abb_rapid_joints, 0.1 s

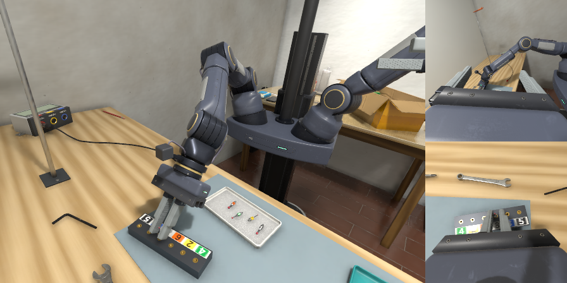R joints -15 75 6 44 121 -39 51, 776 -14 45, 64 -3 -77, -4 -100 0, 14. L joints 69 20 50 84 52 89 58, 456 280 389, 27 -96 -7, -92 -23 -32, 110. Torso joints 463. Camera 994 225 405, -77 -46 -45, -54 84 7
T_ROB_R: MoveAbsJ [-15.5,75.1,6.1,43.9,121.2,-38.7,51.0], vmax, fine, tool0;
T_ROB_R: g_MoveTo 14.2;
T_ROB_L: MoveAbsJ [68.8,19.8,49.5,84.2,51.7,89.2,58.1], vmax, fine, tool0;
T_ROB_L: g_MoveTo 110.0;
Set_torso [463.4];

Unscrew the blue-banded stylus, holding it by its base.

T_ROB_R: MoveAbsJ [-21.1,82.2,1.0,31.4,121.6,-52.2,66.4], vmax, fine, tool0;
T_ROB_L: MoveAbsJ [68.8,19.7,49.5,84.3,51.7,89.1,58.1], vmax, fine, tool0;
